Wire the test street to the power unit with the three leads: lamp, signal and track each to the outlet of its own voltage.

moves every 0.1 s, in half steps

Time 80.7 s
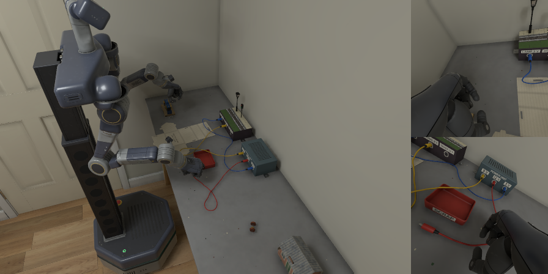C541 R481744474495598517596500528010t518530606i518565608m507544574r490540566l479539559e385714464 L456719586516596478441491419010t518471606i518435607m507457575r490460566l479461560e370709601

R496504499500496500500
hold
hold
R500520514497500501500t500498500i500502500
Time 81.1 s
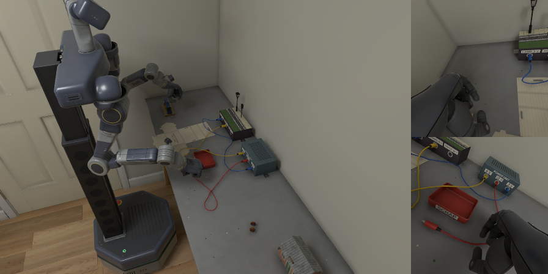C541 R480745474495598517595500530010t518530606i518565608m507544574r490540566l479539559e385714464 L456719586516596478441491419010t518471606i518435607m507457575r490460566l479461560e370709601

R501540527494498498500
R500540522
R500532507
R497524501
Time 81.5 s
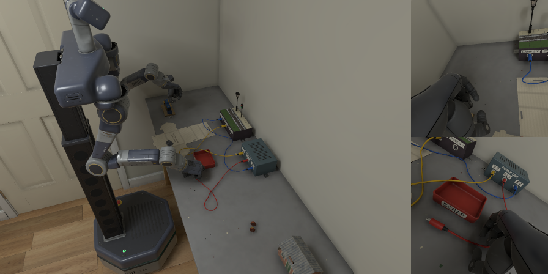C541 R481753478495599514595500531012t518528606i518567608m507544574r490540566l479539559e383713462 L456719587516596478441491419010t518471606i518435607m507457575r490460566l479461560e370709601

R497516501t500504500i500496500
R498506499498500499500t500505500i500495500
hold
R498502499500500500500i501495500
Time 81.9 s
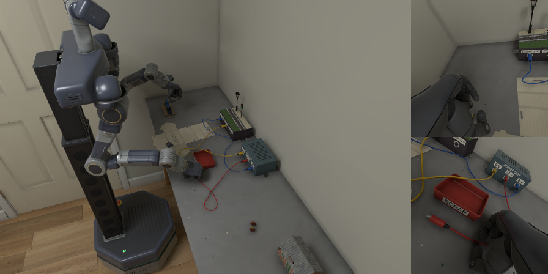C541 R481755478496599513595500531007t518532606i518563608m507544574r490540566l479539559e382713462 L456719586516596478441491419010t518471606i518435607m507457575r490460566l479461560e370709601

Ri501495500
Rt500501500
Rt500502500i500495500
Rt500503500i500495500
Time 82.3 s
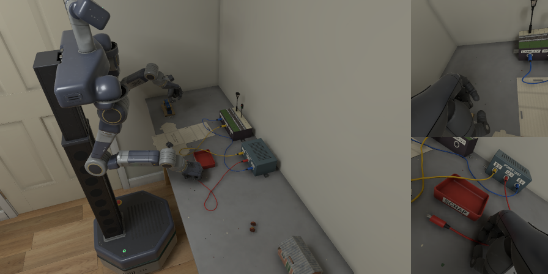C541 R481755478496599513595500531002t518533606i519557607m507544574r490540566l479539559e382713462 L456719586516596478441491419010t518471606i518435607m507457575r490460566l479461560e370709601

Rt500503500
Rt500503500i501496500
Rt500503500i501496500
Rt500503501i501496500
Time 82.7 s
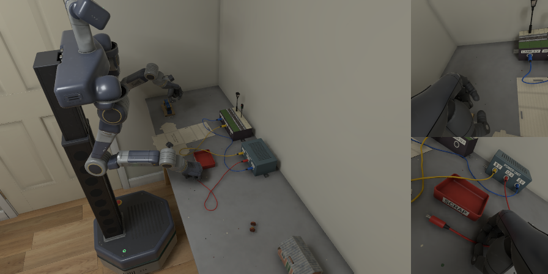C541 R481755478496599513595500531000t518537606i520552607m507544574r490540566l479539559e382713462 L456719586516596478441491419010t518471606i518435607m507457575r490460566l479461560e370709601

Ri500496500
Rt499504500i500496499
Ri500499499
Rt500503499i501497498m500500499
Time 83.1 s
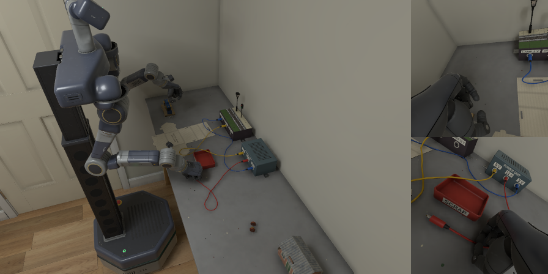C541 R481755478496599513595500531000t518538607i519551608m507544574r490540566l479539559e382713462 L456719587516596478441491419010t518471606i518435607m507457575r490460566l479461560e370709601

Rt500506497i501494496m500500497r500500497l500501498
Rt501508495i502491494l501500497
R499502497m500500497r500500497l501501497
R503500488m500500497r500500497l501501498
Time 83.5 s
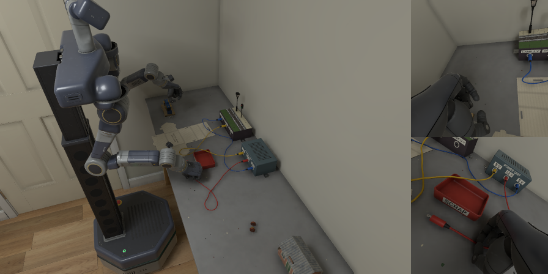C541 R481755478496599513595500531000t518538606i519551608m507544571r490540563l479539557e382713462 L456719586516596478441491419010t518471606i518435607m507457575r490460566l479461560e370709601

R509498475i502492495m500500497r500500497l501500498
R517496453m500500497l500500498
R521496439m500500497r500500497l500500498
R518498447t500506497i501494496m500500497l500500498
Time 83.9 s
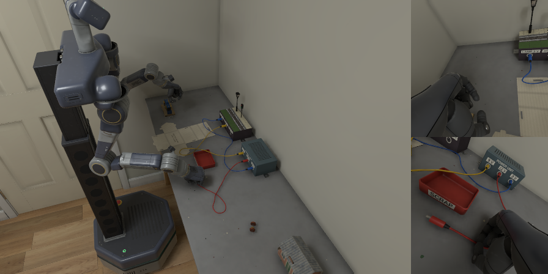C541 R484754469496599513595500531000t518538606i519551608m507544568r490540560l479540554e388715464 L456719586516596478441491419010t518471606i518435607m507457575r490460566l479461560e370709601

R514502461t500504498i501495497
R506502480t500501498i500500498m500500501r500500501l501500500
R500500493t500495500i499508499m500498504r500500502l500500503
Rt500492501i499513500m499500503r500501505l500499503
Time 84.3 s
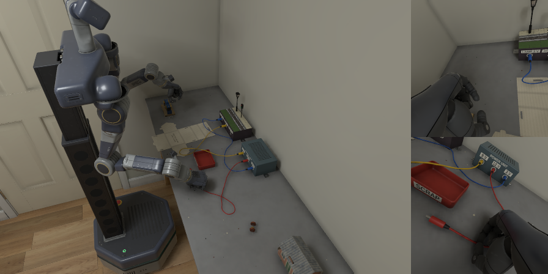C541 R486755464496599514595500531000t518538606i519552607m507544567r490540559l479540553e391716465 L456719586516596478441491419010t518471606i518435607m507457575r490460566l479461560e370709601

Rt500491502m499500502r500500504
Ri499507501m500500502r500500504l500500502
Rt499497500m500500505l500500502
Rt500498500r500500502
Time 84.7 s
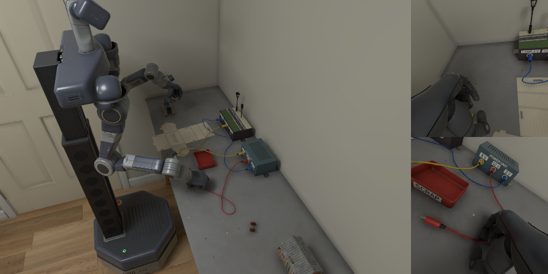C541 R486755464496599513595500531009t518530607i518564608m506543571r490540565l478539557e391716465 L456719586516596478441491419010t518471606i518435607m507457575r490460566l479461560e370709601

R498498499l500500502
R498488499
R498476503
R491464521506498502500t500501500
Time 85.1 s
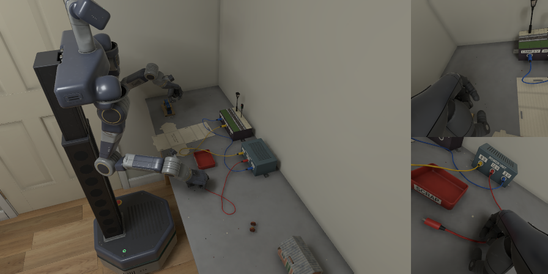C541 R486753464496599513595500531011t518529607i518565608m506544574r490540566l478539559e392716465 L456719586516596478441491419010t518471606i518435607m507457575r490460566l479461560e370709601

R485458541512494503500
R481466550516492506500
R481478550516492506500
R486490532
